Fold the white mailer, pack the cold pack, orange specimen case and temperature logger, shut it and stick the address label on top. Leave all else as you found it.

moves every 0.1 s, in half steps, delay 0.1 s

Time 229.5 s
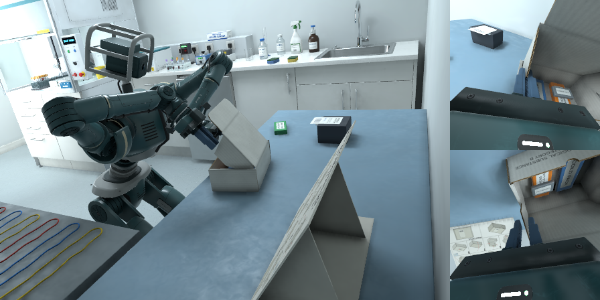C521 R474592506559579482531498595015e387543465 L497604554593521471471498404003e486547615

R467482450496482521500
R473492428491476518503e453538478
R478490424488472519500e461532485
R491468437486464524512e488508496
R509436455484450532500e525474513
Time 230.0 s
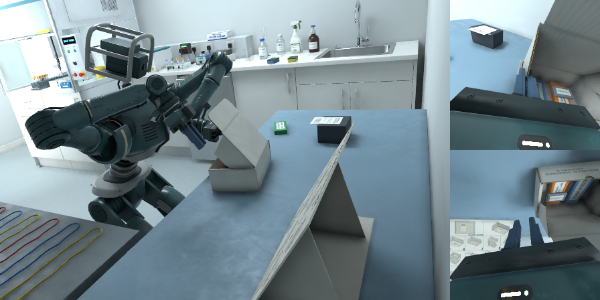C521 R468586490546588488509509599027e377550461 L497604554593521471471498404003e486547615

R523414476483438538513e556446531
R532410494483434538500
R540422513485432535514
R549442531487430529500
R557458547492428525511
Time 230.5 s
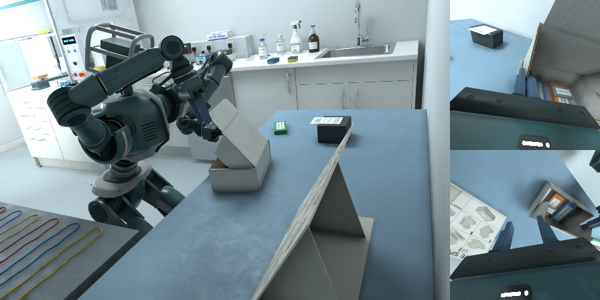C521 R476566490521598495449515584051e397537471 L497604554593521471471498404003e486547615

R563470556495426524500
R565482566495430522509
R564492577495438520500
R559504588497450514505e585496581
R553516596500466509500e568500574
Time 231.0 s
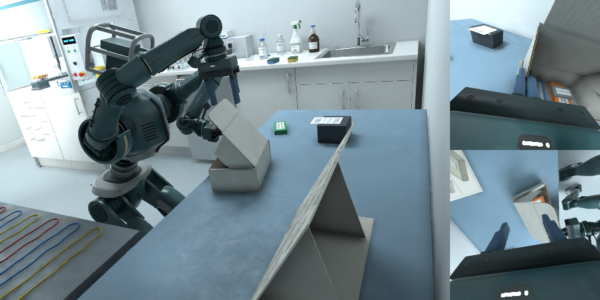C521 R492562509503600499409503541073e423534490 L497604554593521471471498404003e486547615

R539524591500476504503
R523528583500482504500
R500530563501488503500
R473532536
R458538517
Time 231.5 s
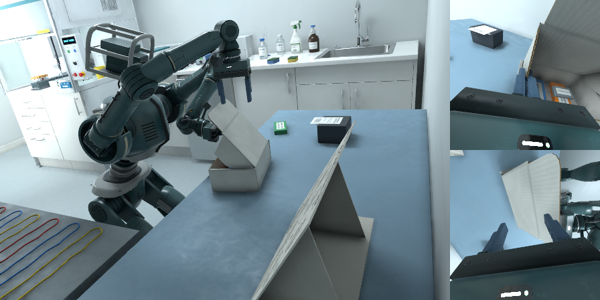C521 R495569527500600499404500528076e430535497 L497604554593521471471498404003e486547615

R459542511
R469550509
R479558505
R490566502
R504568497e504516484
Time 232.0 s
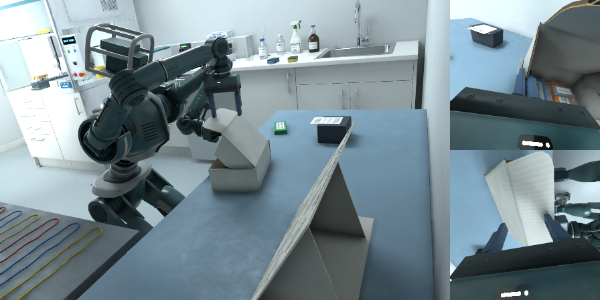C521 R487582530500600500404500528077e426537489 L497605554593522471471498404003e486547615

R516562495
R527556491
R521536493
R504502497
R490472502
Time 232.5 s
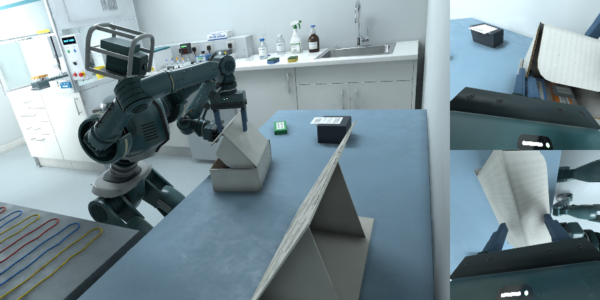C521 R491592529499600500404499528076e428541488 L497605554593522471471498404003e486547615

R493460501
R498466499
hold
R500496500
hold
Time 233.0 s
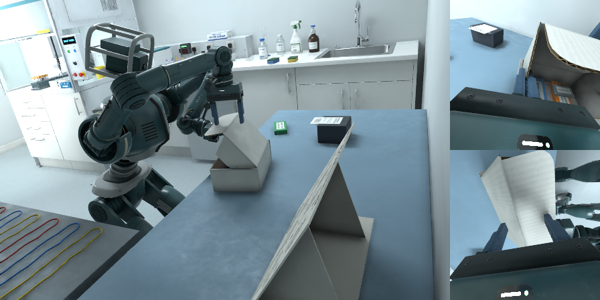C521 R489585529500600500404500528076e426538488 L497604554593523471471499404003e486547615

hold
hold
hold
R502502501
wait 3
L500500500498502499512
hold
L500500500499500502500
hold
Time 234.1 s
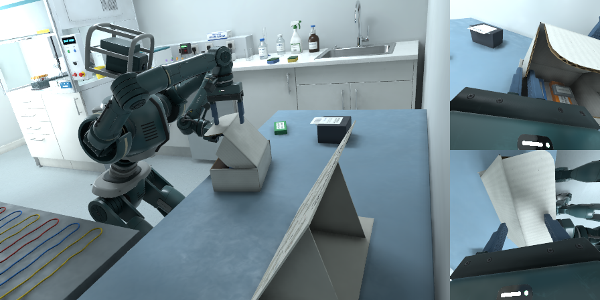C521 R489585529500600500404500528076e427538488 L497605554593522471471498404015e486547615

L490500502503500508500
L472500506507500521500
L459500511512498533500
L453500512514498538500e502490528
L466500519512500539500e506492546
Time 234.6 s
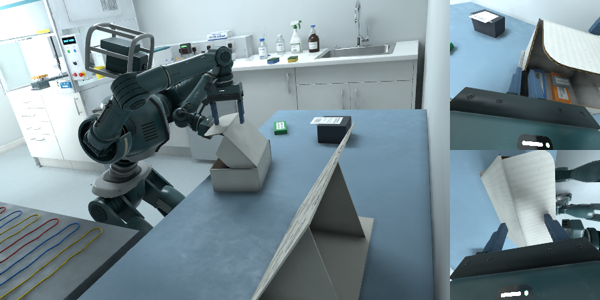C521 R489585529500600500404500528076e427538488 L490605556586543474472500404015e487546620

L488498532504502540500e515500581
L509496545500502540500
L519496552497502541500
L524496550495504540500
L533494546490504542500
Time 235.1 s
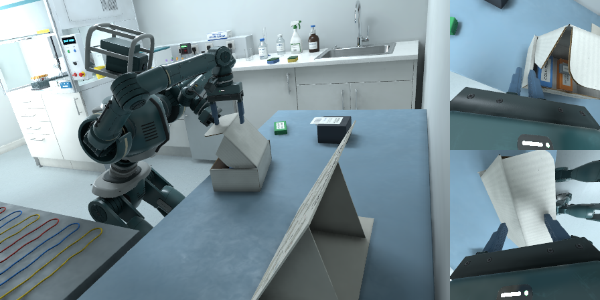C521 R489585529500600500404500528076e427538488 L491604567565571473471490405015e490549647

L547490530484506546500
L567484514473510549500
L578484497466514550500
L580488484466516550500
L572494473473518545500e506540510
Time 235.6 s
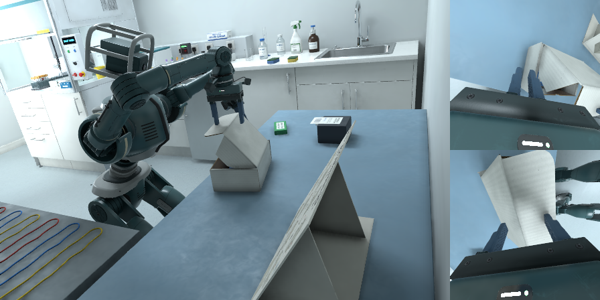C521 R489585529500600500404500528076e427538488 L505600570531583453473460412015e488562670

L558500469481518538500
L547506465486520533500
L541512463491520531500
L542514461493522532500
L542512461494522530500
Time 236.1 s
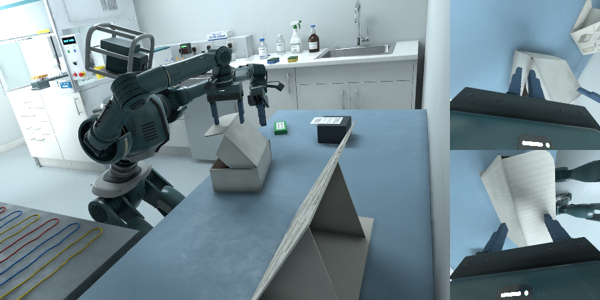C521 R489585529500600500404500528076e427539488 L519601561493579439476440424015e493571664

L540514455492522530500
L534518445492520530500
L520530434495516524500
L499538426496508513500
L483542422498502504500e498516436
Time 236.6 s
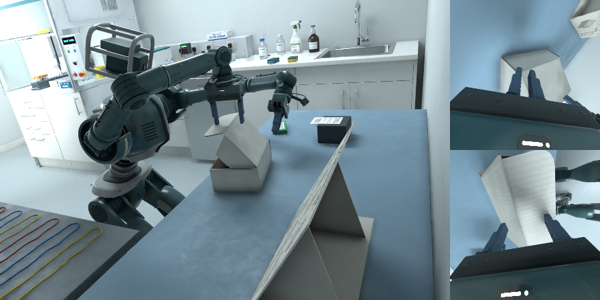C521 R489585529500600500404500528076e427538489 L526608545462569439480429432015e499580636

Re497496501 L478544424e497512445
L475536438e496510462
L472528461
R503512499 L477518484
R508528497 L489508495500500500500
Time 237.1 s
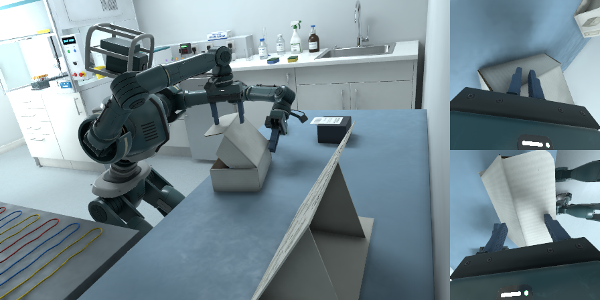C521 R489585529500600500404500528076e426538489 L520616532462569439480429432015e498583628

R511540496499500497488
R511542496499500493500
R508536497496500487483
R503532499493500479500
R498528499491500473493
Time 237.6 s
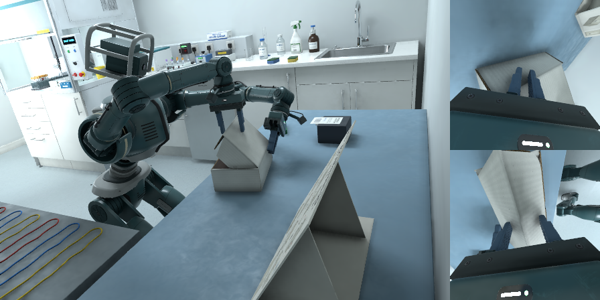C521 R491593529506600498404506528056e427541487 L519616532462569439480429432015e498583628

R498524499491500469495
R496522500491500469497
R496522500492502471500
R493524501491500473500e475488492
R491524500493500474500e479488494
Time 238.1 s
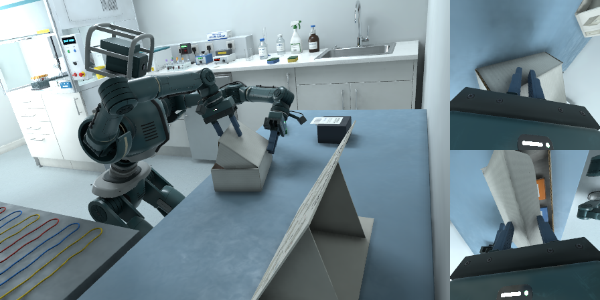C521 R490599529532594491409533527048e420539482 L519616532462569439480429432015e498583628

R490526502493500479500
R489526504496500485500 L500500500
R487528503498500490504
R487530503498500495500
R490524502
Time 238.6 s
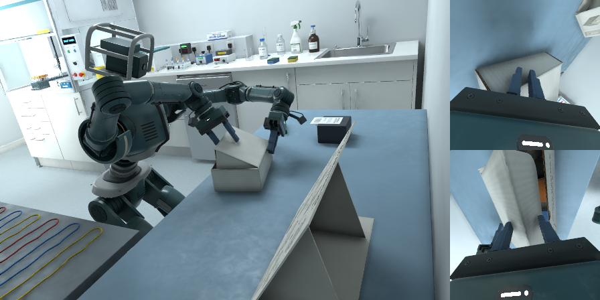C521 R486606530547587487416549524054e416537480 L519616532462569439480429432015e498583628

R495516502499500502497
hold
R500504500501500503496
hold
hold
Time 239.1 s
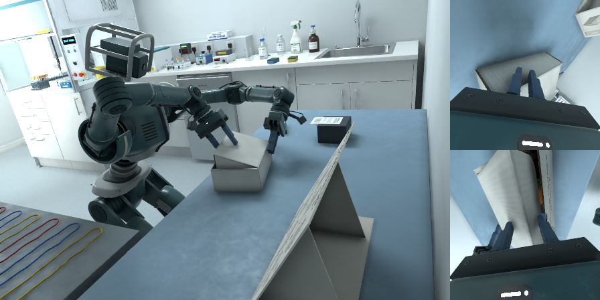C521 R486608530547587486416549524050e417538480 L519616532462569439480429432015e498583628

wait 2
R496504500505500516505
R493506501509500531508
R492506503512500539500
R492506503512500539507
R489508504512500539500
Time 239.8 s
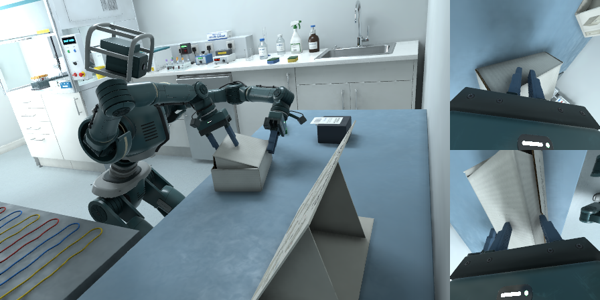C521 R484608530528596492408529527063e420541480 L519616532462569439480429432015e498583628

R487510504512500539506
R484516505511500537500
R484518505508500529500
R485520504506500523500
R489520504505500516500
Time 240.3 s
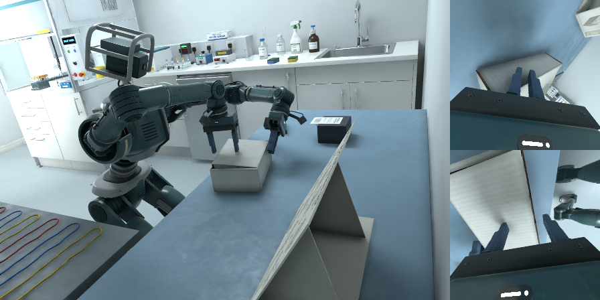C521 R481611531501600500404501528071e426545481 L519616532462569439480429432015e498583628

R495516502e506504505
R497506501501500503503
R497506501
hold
hold
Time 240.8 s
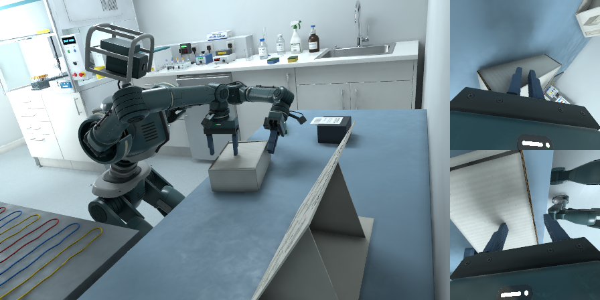C521 R480613532495600502404495528074e427546482 L519616532462569439480429432015e498583628

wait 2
R497480501 L513480513500502500500
R498458495502504505473 L529458528
R513450471502524510500 L538440548498502495500
R527462446504546515460 L537446564498504486506
R533478438508562520461 L548462578497508470500e500470563
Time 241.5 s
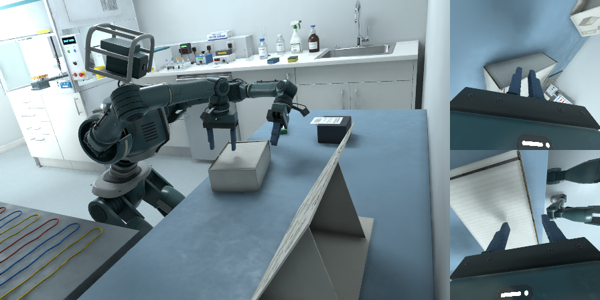C521 R481606528490599503408490538058e426545482 L525607539463570439477429433015e498579632

R531488444512572521460e507514495 L556480584497512453507e500476576
R526496453516576521462e504514491 L556494584497516440500e494484587
R524494461518576518465 L552498580497520431504e491490589
R524496465521576513500 L545504574500524428500e486496585
R526494471522578509500 L542500568503528428503e485498575
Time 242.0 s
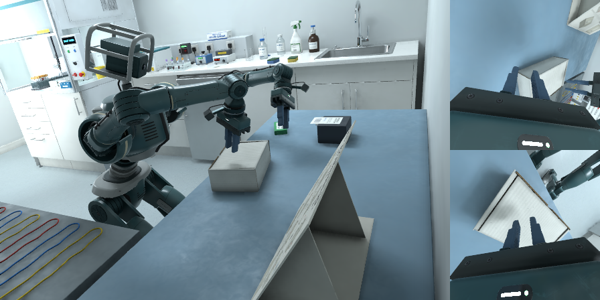C521 R488603516481595523447470579017e427548480 L537604558488578439443444439028e497575649

R528496471524576505500 L536500558505528431500e482498567
R529496470526576502500 L535500556508528430500
R533494465525576495500 L532500552512530432500
R534492463523572494500 L533498550516532432500
R522494475514544494500 L529498548519532436500
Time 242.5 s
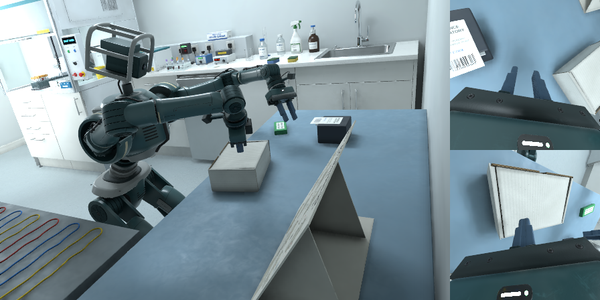C521 R497601507508585551514448584000e416553470 L548603575527577442408503461031e491576669

R510498489505518498500 L529498548519532436500
R503500499 L528498547522532435500
L528496547523532436500e472504546
L528496547527532437500
L530494551527532437500
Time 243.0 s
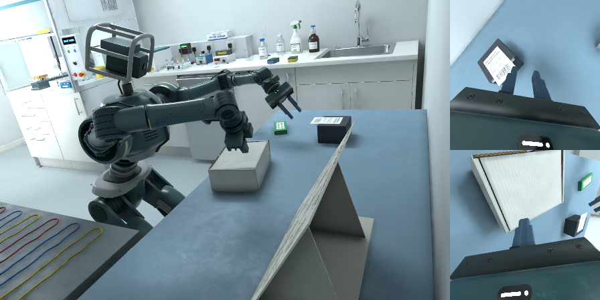C521 R499601504516583553525444579000e415554468 L555602587553564444420560493031e485578682

L531496558529532438500
L532496561530530441500
L519498538519518462500
hold
L500500500
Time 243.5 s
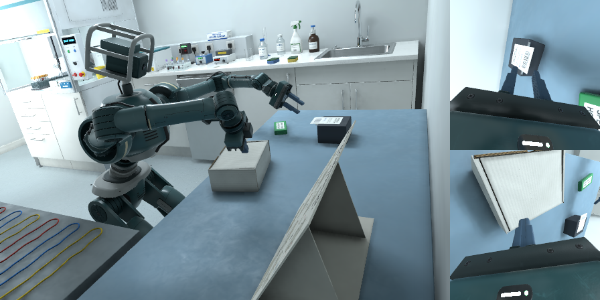C521 R499601504516583553525444579000e415554468 L562601599566549442456587523031e479580689

hold
L504502497
L519514485
L534530472500502500500
L539536466
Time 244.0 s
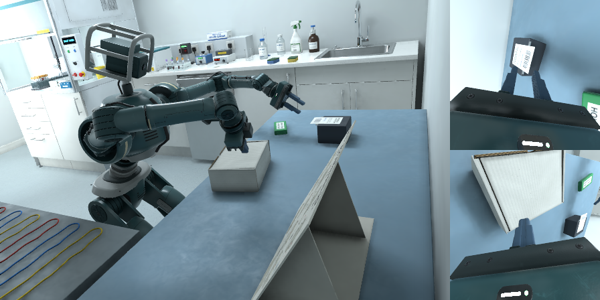C521 R499601504516583553525444579000e415554468 L564603597566549442456587523031e481581686

L536530469
L530526472
L524520479500500500494
L522512482e516498477
L520506483500500500494e515496479
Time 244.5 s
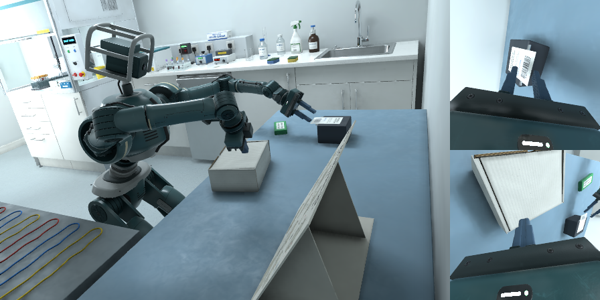C521 R499601504516583553525444579000e415553468 L572610590565549442456587523025e487583678

L512502490500500500494e509498487
L504502497500500500494e503502495
L501498503500500500494e502500501
L500498500500500500494e498500499
L500500500500500500496e501500498
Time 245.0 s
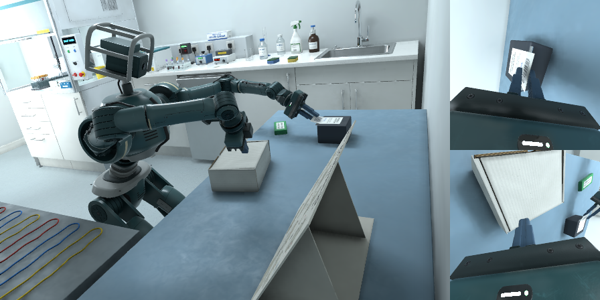C521 R499601504516583553525444579000e415553468 L575611588565549442456587524013e488583676

L500502500500500500497e500500500
L500500500500500500497e500498500
hold
L497502501500500500497
hold
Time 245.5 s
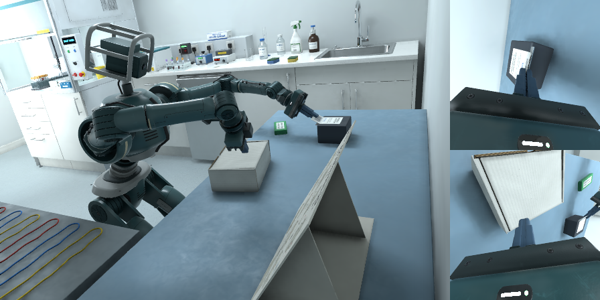C521 R499601504516583553525444579000e415553468 L575610588565548441456587523000e488582676

L497504501502500501500
L499500502503500504500
L504480500506500510500
L511456496508500515500
L518440491511498519500
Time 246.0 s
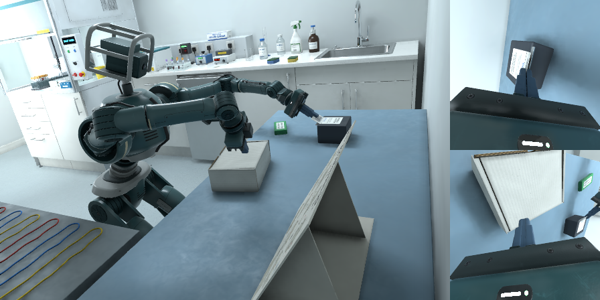C521 R499601504516583553525444579000e415554468 L575609588563551442454585525000e489581675

L520442488512500521500
L521442486511500519500
L522440487508500515500
L519438489507500513500
L511438492504500509500
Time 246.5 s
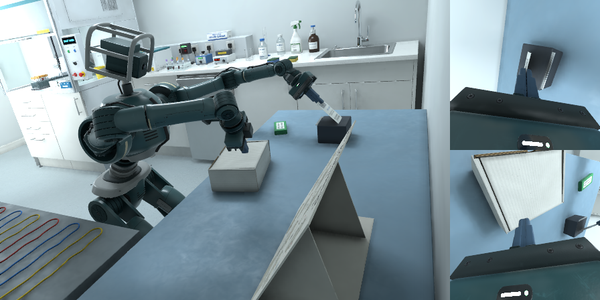C521 R499601504516583553525444579000e415554468 L581593585553567448440573532000e495571659

L491438487e499460475
L469446478501498503500e495464493
L437466461502500505500e491474509
L412492447503500508500e492484516
L399504438502498510500e490482515
